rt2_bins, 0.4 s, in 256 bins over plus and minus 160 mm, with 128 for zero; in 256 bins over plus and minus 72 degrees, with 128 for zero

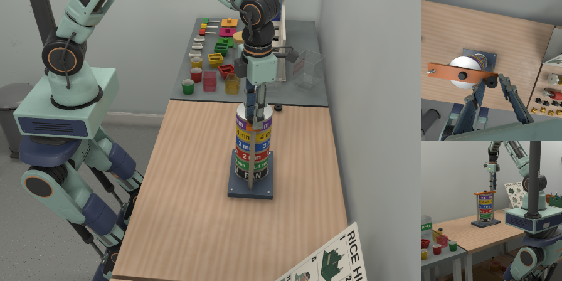R 553 -120 282, 0 0 -100, 42 -91 0, 39. Base. Camera 568 -1011 934, -11 76 -64, 99 12 -2

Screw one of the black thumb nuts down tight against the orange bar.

0 128 128 127 128 128 212 183 128 128 128
